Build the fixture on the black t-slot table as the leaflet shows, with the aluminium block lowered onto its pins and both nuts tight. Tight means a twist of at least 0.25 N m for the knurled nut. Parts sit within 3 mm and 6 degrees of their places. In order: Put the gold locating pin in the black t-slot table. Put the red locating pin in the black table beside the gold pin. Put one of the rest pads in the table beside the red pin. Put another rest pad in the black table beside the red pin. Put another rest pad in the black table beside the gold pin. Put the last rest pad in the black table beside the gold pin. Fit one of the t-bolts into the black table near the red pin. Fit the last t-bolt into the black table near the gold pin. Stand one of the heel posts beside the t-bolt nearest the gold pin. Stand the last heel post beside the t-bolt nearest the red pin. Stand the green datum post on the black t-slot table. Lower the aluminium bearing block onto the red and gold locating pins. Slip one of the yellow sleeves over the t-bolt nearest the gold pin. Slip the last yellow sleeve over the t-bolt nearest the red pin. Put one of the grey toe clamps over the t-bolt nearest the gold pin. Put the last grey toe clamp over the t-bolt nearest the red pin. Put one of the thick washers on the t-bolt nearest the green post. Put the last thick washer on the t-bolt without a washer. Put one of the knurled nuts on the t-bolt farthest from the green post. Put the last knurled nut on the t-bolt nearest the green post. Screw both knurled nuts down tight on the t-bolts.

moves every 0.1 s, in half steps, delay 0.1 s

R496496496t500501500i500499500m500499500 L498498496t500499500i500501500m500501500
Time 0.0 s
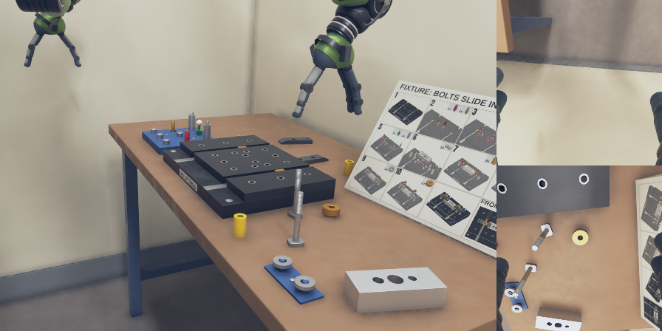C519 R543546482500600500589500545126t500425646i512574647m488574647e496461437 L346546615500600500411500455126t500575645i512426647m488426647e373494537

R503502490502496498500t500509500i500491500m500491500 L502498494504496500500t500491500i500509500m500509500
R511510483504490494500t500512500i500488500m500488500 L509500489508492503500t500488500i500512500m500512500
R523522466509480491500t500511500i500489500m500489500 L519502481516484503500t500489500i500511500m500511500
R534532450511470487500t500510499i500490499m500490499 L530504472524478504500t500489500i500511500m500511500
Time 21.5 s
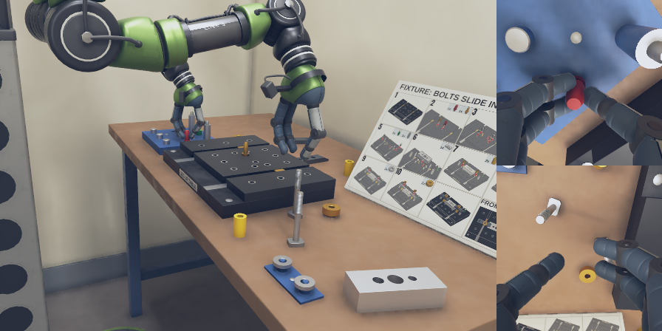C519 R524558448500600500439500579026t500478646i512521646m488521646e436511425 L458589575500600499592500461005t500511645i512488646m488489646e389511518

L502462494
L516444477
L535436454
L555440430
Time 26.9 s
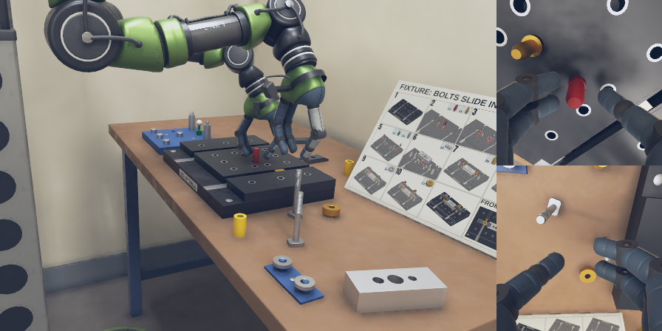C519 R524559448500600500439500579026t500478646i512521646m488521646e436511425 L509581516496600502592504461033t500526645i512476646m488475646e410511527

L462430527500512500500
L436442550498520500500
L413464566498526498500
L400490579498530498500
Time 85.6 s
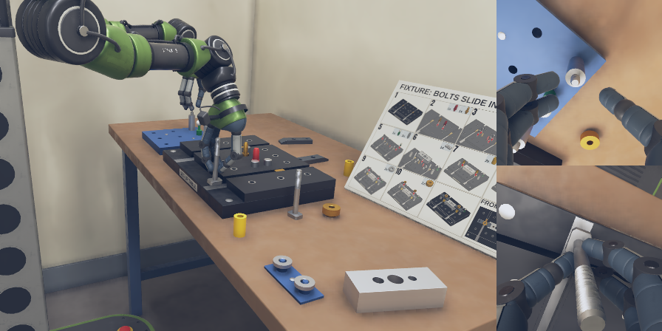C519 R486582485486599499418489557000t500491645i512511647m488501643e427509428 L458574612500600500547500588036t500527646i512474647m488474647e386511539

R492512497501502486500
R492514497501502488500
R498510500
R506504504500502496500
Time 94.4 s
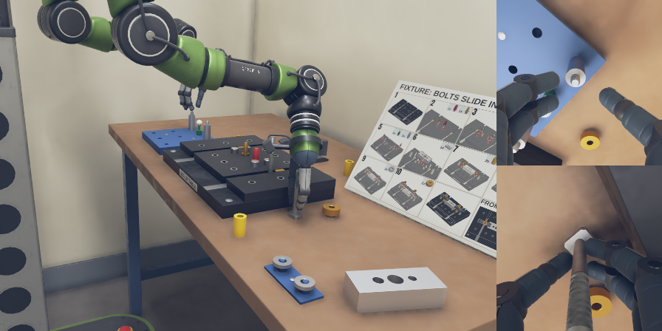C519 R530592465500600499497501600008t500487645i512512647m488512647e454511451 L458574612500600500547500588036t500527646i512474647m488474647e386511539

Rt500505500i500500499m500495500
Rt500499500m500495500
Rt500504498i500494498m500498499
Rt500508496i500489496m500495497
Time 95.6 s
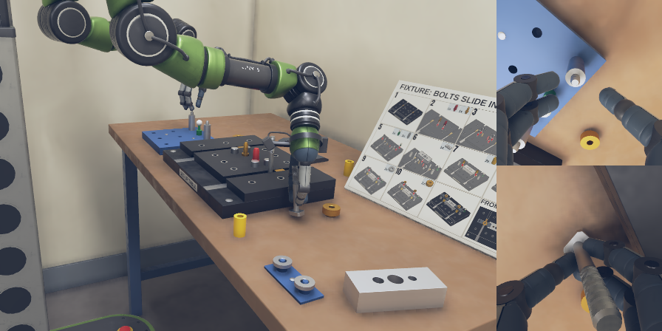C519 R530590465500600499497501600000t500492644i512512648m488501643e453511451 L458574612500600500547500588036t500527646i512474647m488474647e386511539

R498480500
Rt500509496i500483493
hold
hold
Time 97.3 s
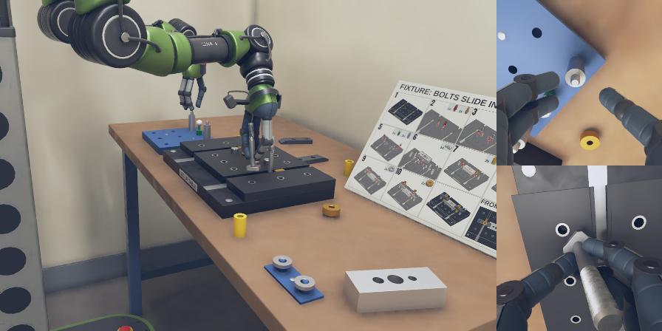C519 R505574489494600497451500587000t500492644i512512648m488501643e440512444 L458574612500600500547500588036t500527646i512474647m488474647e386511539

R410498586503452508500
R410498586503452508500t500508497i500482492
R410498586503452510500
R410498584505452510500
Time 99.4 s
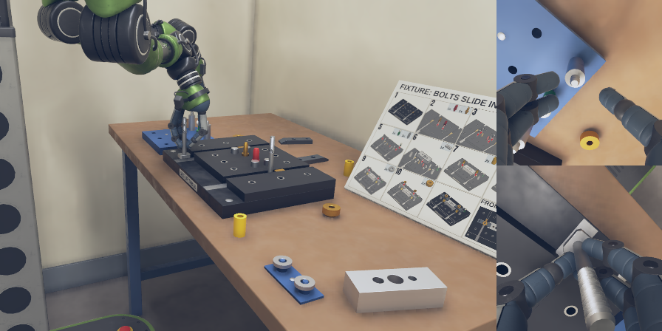C519 R463583529488599495404490527000t500491645i512511648m488501643e442511452 L458574612500600500547500588036t500527646i512474647m488474647e386511539

R506506502
R514502507502500498500
R519500509
R523500510
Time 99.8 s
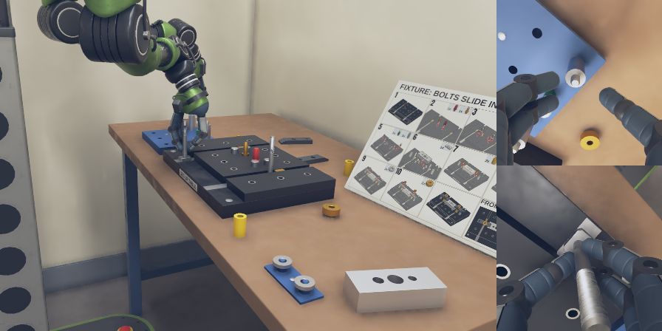C519 R463584530490599497404492527000t500491645i512511648m488501643e442511452 L458574612500600500547500588036t500527646i512474647m488474647e386511539

R521500510
R516498507500500500500
hold
hold
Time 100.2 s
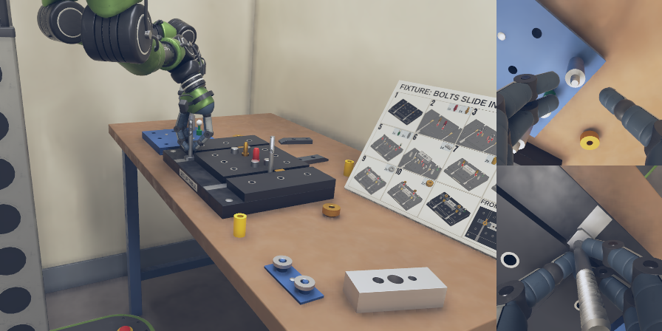C519 R467584532490600497404492527000t500491645i512511647m488501643e442511454 L458574612500600500547500588036t500527646i512474647m488474647e386511539

R500500498
hold
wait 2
R510500503
R520500507
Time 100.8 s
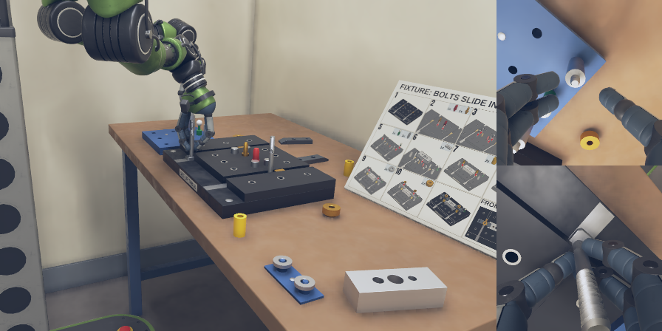C519 R467584532490600497404492527000t500491645i512511647m488501643e442511454 L458574612500600500547500588036t500527646i512474647m488474647e386511539

R535498517
R545498521
R554498528i500482491
R558500528
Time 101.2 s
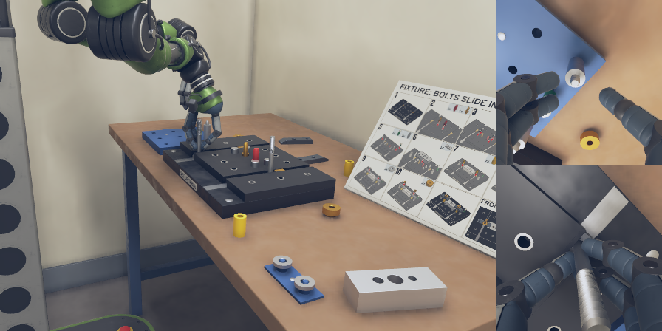C519 R473584535490599497404491527000t500491645i512511647m488501643e443511457 L458574612500600500547500588036t500527646i512474647m488474647e386511539

R562498532
R564498531
R564498531
R562498530
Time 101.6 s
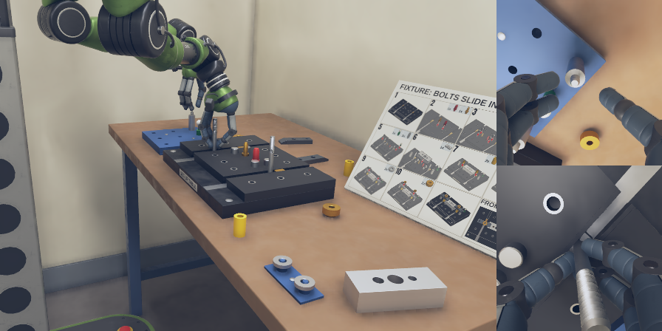C519 R483584540490599497404491527000t500491645i512511647m488501643e446509465 L458574612500600500547500588036t500527646i512474647m488474647e386511539

R556500526
R546500523
R537498517
R525498512
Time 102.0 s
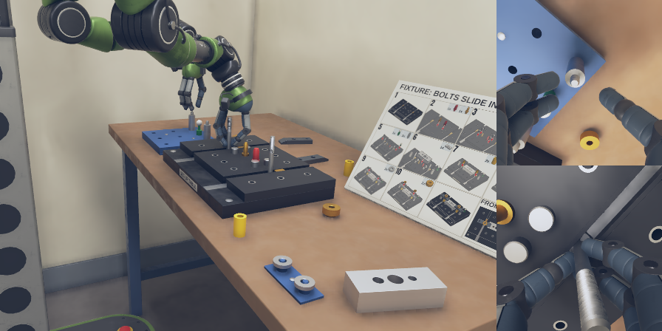C519 R492584545490599497404491527000t500491645i512511647m488501643e450507472 L458574613500600500547500588036t500527646i512474647m488474647e386511539

R516498507
hold
R502498500
hold
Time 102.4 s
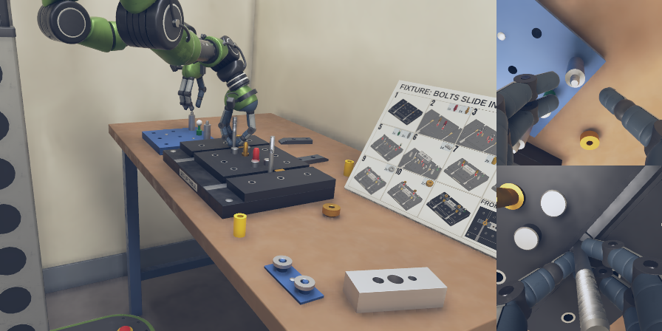C519 R494584546490599497404492527000t500491645i512511647m488501643e452506474 L458574612500600500547500588036t500527646i512474647m488474647e386511539

hold
Rt500504498i500491496m500499499 L496514498t500498500i500501500m500501500
Rt500501500i500499500m500499500 L494532496t500495498i500504499m500504499
Rt500499500i500501500m500502500 L494550496502500498500t500496500i500503500m500504500
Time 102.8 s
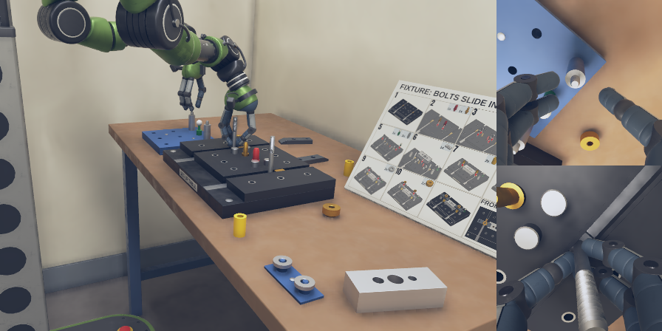C519 R494584546490599497404492527000t500490645i512511647m488501643e452506474 L458575612500600500547500588034t500526646i512474647m488475647e385511539

R500496498t500497500i500502500m500503500 L494558496t500497499m500503499
R498484498t500496500i500503499m500505500 L498552498t500493498i500506499m500506499
R498466498t500491500i500507499m500512501 L498542498t500499500i500501500m500501500
R498442498i500507499m500514502 L500526498500500500500t500495499i500504499m500504499
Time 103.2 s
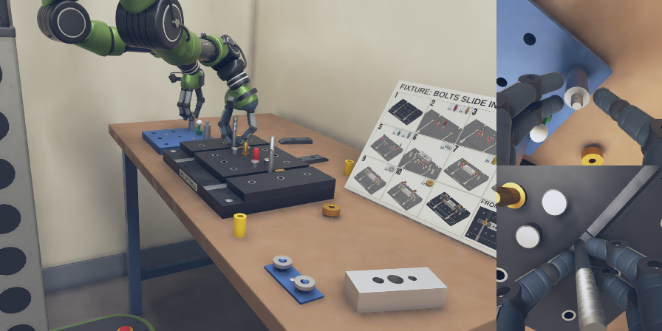C519 R495583546491600497404492527005t500487645i512514647m488504643e452506474 L457584612501600500547499588023t500520644i512479646m488480646e386511539

R498424498i500505500m500512503 Lt500503502i500499501m500498501
R498412498i500502500
R498412496m500504501 Lm500498501
R498422498
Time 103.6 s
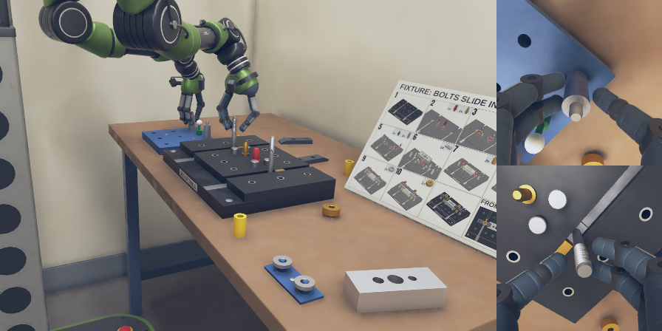C519 R494571546491600497404492527021t500480645i512520647m488517646e451507472 L457587612501600500547500588025t500521645i512479647m488479646e386511540

R498438498
R500462498
R500480498i500499500
hold
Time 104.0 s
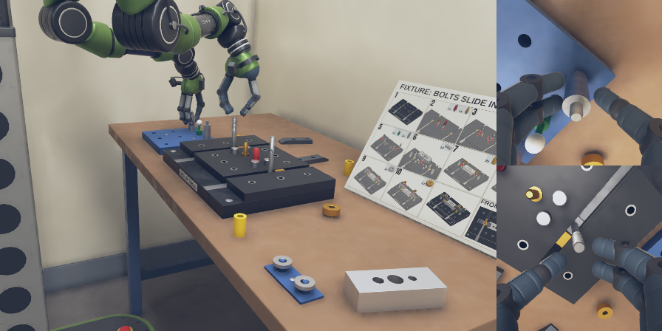C519 R494562546491600497404492527022t500480645i512520647m488519646e451507472 L457587612501600500547500588026t500522646i512479647m488479647e386511540

hold
hold
R506498478500504500500t500495501i500505500m500505501 L498498498t500495500i500505500m500504500
R513496453500508498500t500486501i500513500m500513501 Lt500494500i500506500m500505500
R524496419498512498500t500479500i500521500m500521500 Lt500494500i500506500m500505500
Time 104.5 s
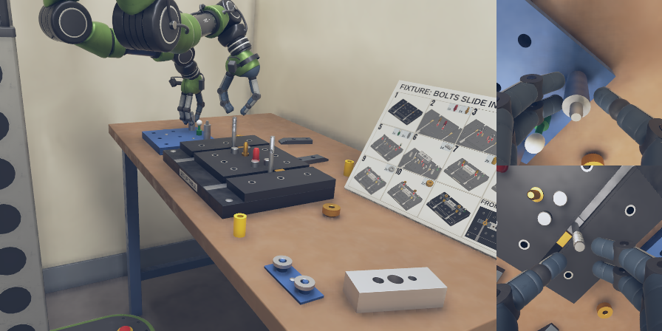C519 R495562546490600497404492527023t500479645i512520647m488520646e451507472 L457587612501600500547500588025t500521646i512479647m488479647e386511540

R534494394498516496500t500479500i500521500m500522500 Lt500494500i500506500m500505500
R539494374498520496500 Lt500494500i500501500m500505500
R544492365498522496500 L500496498t500498499i500502499m500501499
R544492361498524496500 L500482498t500494497i500505498m500503498
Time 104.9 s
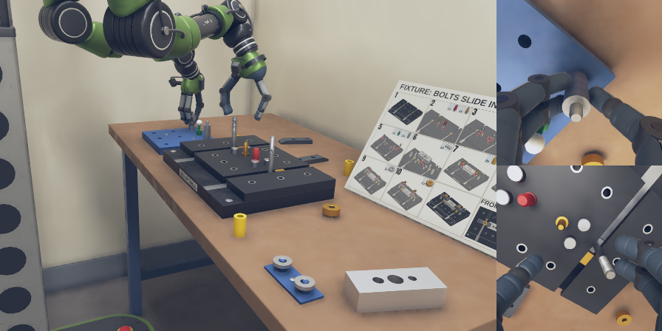C519 R500561531492600497407493535068t500457646i512542647m488542647e449510462 L457587612501600500547500588014t500516647i512484648m488484647e386511540

R546492359498524496500 L502466496t500491495i500509496m500506497
R544492359498524496500 L521450489500504500500t500491496i500508497m500507498
R544492359498524496500 L542444477500506500500i500508497
R544492359498524496500 L571446459500510500500m500507498
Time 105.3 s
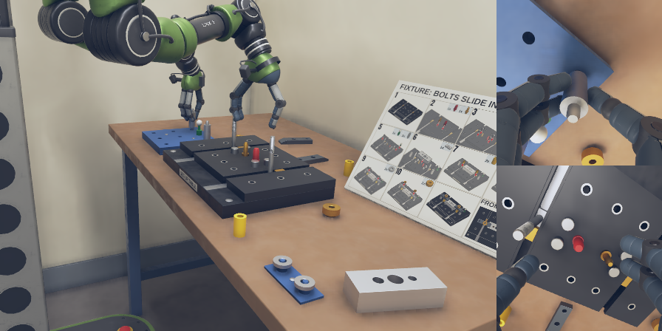C519 R507560509493600498412495547073t500454646i512544647m488545647e444511449 L458583612501600500548500588013t500514645i512485647m488484646e386511540

R544492359498524496500 L590456442500514500500t500491497i500509497m500508497
R544492359498524496500 L599468427500518500500t500490496i500510497
R544492359498524496500 L598476415500520500500
R546492361498524494500 L587480402500520500500m500508497
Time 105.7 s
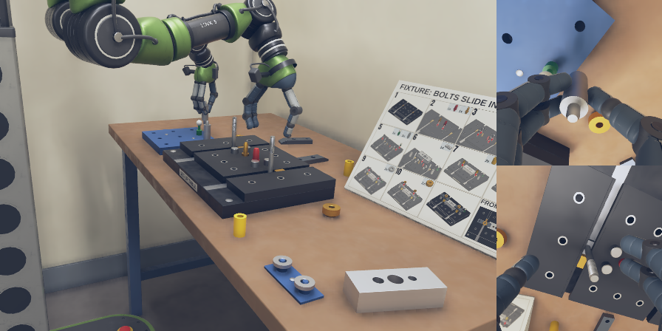C519 R515558487495600499419496559073t500454646i512544647m488545647e437511443 L471575604500600501554499584012t500514645i512485647m488485646e389512543

R544492359498524494500 L576480393500520500500
R544492359498522494500 L560482384498520500500
R544492359498522496500 L549482379498520498500
R544492361498524496500 L535484374498520498500
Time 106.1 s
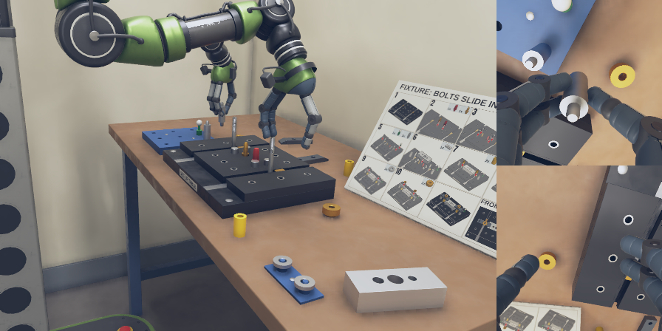C519 R522557464497600500428498569073t500454646i512544647m488545647e433511442 L484573588500600501563499578012t500514645i512485647m488485646e392512544

R546492361498524496500 L521488371500518498500
R544496365498524496500 L507496376500516500500
R541500375498520496500 L498504388498514500500
R533506396498516496500 L492514415498512500500
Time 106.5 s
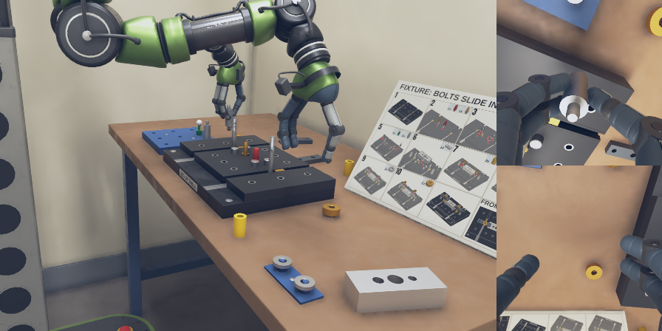C519 R530556442498600500437499578073t500454646i512544647m488545647e435511445 L489571568501600501570499571012t500514645i512485647m488485646e391512543

R525514424498512496500 L492520441498508500500
R515512455498508498500 L494518468
hold
hold
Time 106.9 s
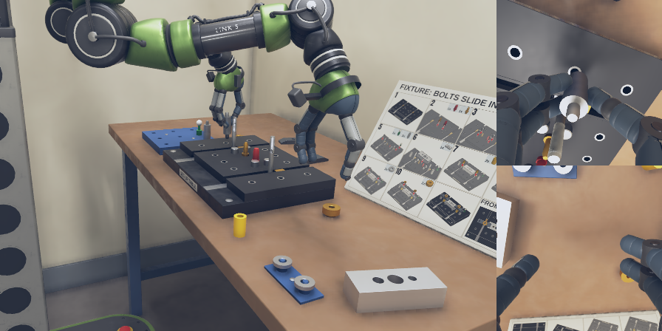C519 R535558428500600500444500583073t500454646i512544647m488545647e439512445 L489574556500600501574499567012t500514645i512485647m488485646e389512543

hold
hold
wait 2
L498500502498500502500
L498504504494500506500
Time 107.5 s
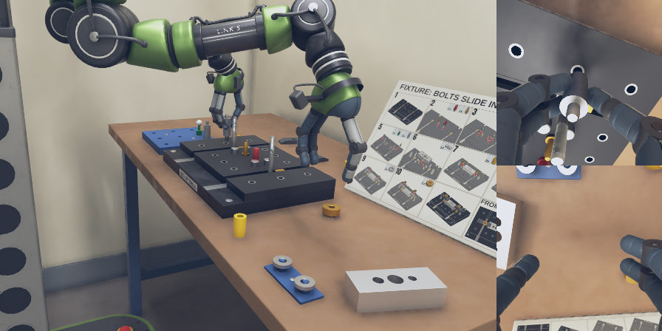C519 R535558427500600500444500583073t500454646i512544647m488545647e439512445 L489574555500600500574499567012t500514645i512485647m488485646e389512543

L498508506491500507500
L498512504
L498514502
L498514500
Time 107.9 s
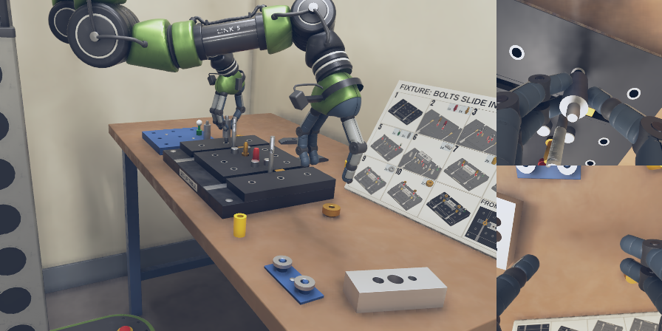C519 R535558427500600500444500583073t500454646i512544647m488545647e439512445 L489576556497600497574504567012t500514645i512485647m488485646e391512543

L498512500
L498512500
L498514500
L498514500
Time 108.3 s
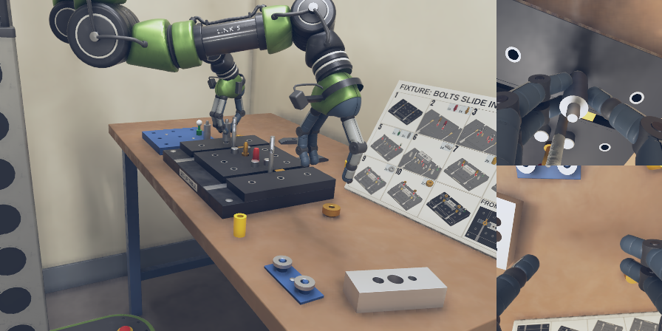C519 R535558427500600500444500583073t500454646i512544647m488545647e439512445 L489578556497600496574505567012t500514645i512485647m488485646e391512543

hold
L498504500
hold
hold
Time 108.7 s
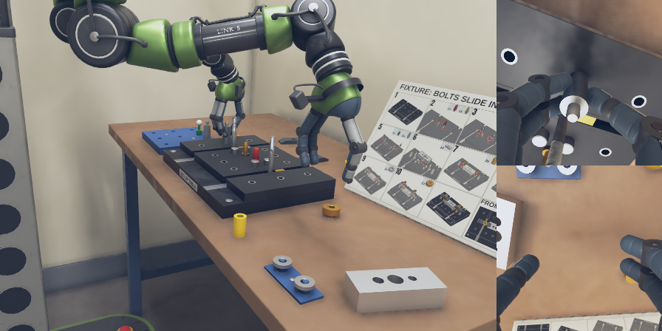C519 R535558427500600500444500583073t500454646i512544647m488545647e439512445 L489580556497600497574505567012t500514645i512485647m488485646e392512543

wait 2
Lt500495498i500506498m500505498
Lt500499500i500501500m500501500
Lt500501500i500499500m500499500
Lt500502500i500497500m500497500
Lt500503500i500496500m500496500
Lt500508500i500492500m500492500
Lt500510500i500491500m500491500
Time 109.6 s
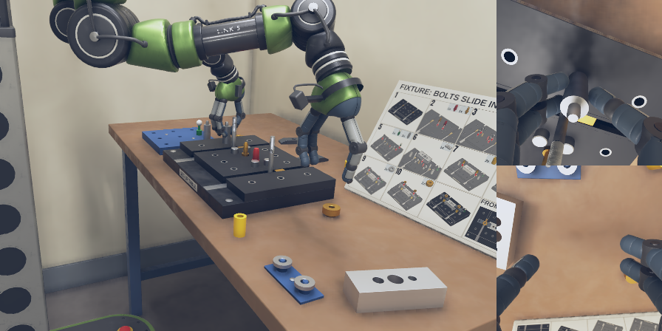C519 R535558427500600500444500583073t500454646i512544647m488545647e439512445 L489580556497600497574505567019t500518645i512481647m488481646e392512543

Lm500494500
Li500497499
hold
hold
hold
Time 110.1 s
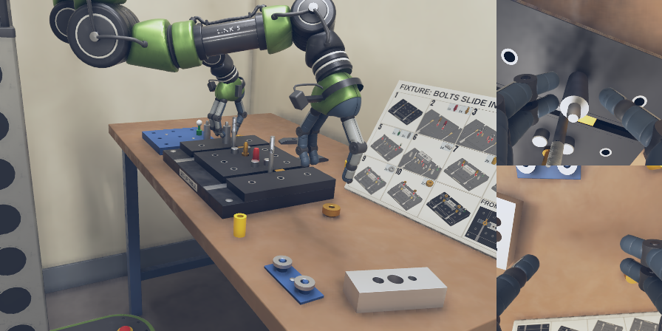C519 R535558427500600500444500583073t500454646i512544647m488545647e439512445 L489580556497600497574505567036t500527645i512474646m488474647e391512543

L498492500
L498474500
L496452504
L491428509
L480426529
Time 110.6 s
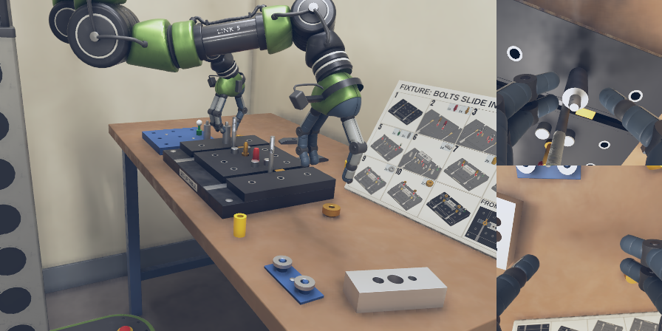C519 R535558427500600500444500583073t500454646i512544647m488545647e439512445 L488576556497600497574505567036t500527645i512474646m488474647e391512543

L464444558502500498500
L450472585
L439494602504502496500
L436508606504502496500
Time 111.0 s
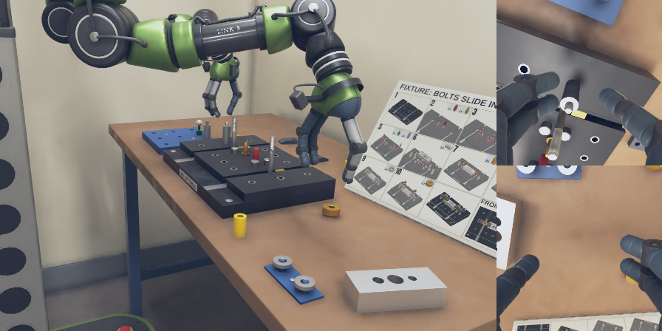C519 R535558427500600500444500583073t500454646i512544647m488545647e439512445 L483567565498600497574504567036t500527645i512474646m488474647e386511543

L441518598506500496500
L452526581
L466534556
L478534532
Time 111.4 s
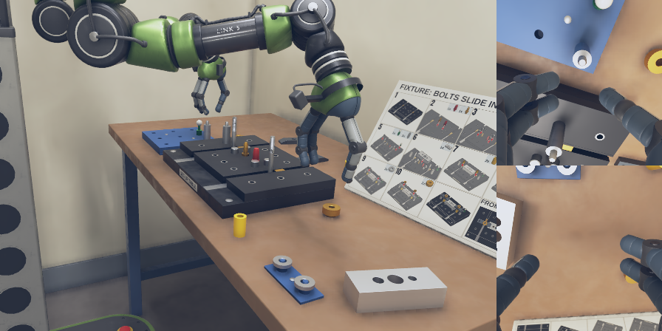C519 R535558427500600500444500583073t500454646i512544647m488545647e439512445 L474570581500600499574501567036t500527645i512474646m488474647e380511540

hold
L494512506
hold
hold
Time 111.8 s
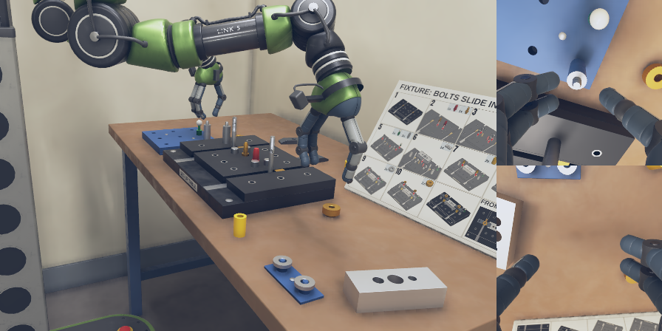C519 R535558427500600500444500583073t500454646i512544647m488545647e439512445 L473574583500600500574500567036t500527645i512474646m488474647e380511539

hold
L498514498500500498500t500497500i500503500m500503500
L500532498t500498500i500501500m500502500
L500550498t500494498i500504499m500504499
L500556498t500499500i500500501m500501500
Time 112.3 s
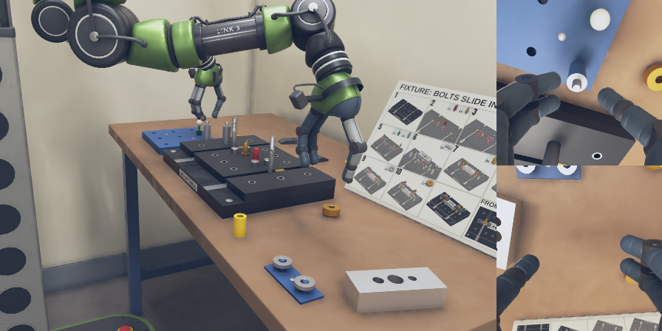C519 R535558427500600500444500583073t500454646i512544647m488545647e439512445 L472576583500600500574500567032t500525645i512476646m488476647e380511539

L498552498t500496499i500503499m500503499
L498542500t500500501i500502501m500501501
L498526500t500498500i500502500m500502500
Lt500501501m500500501
